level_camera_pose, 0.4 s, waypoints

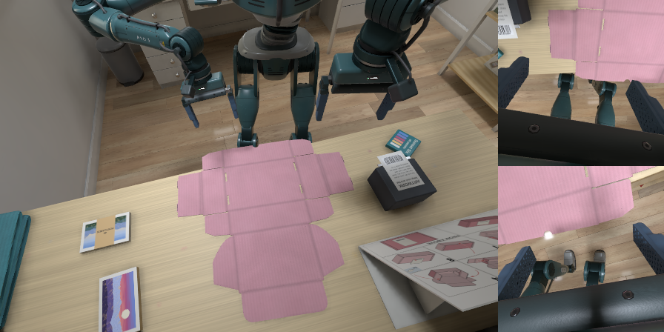R -134 535 479, 16 95 -27, -98 14 -12, 110. L 177 378 336, 0 100 0, -100 0 4, 110. Base. Camera 697, -6 86 50, 100 7 0
R466634370516595473402514488110 L544594334500600500400500504110 B500500500

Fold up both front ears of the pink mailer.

R463637379509599490401510504110
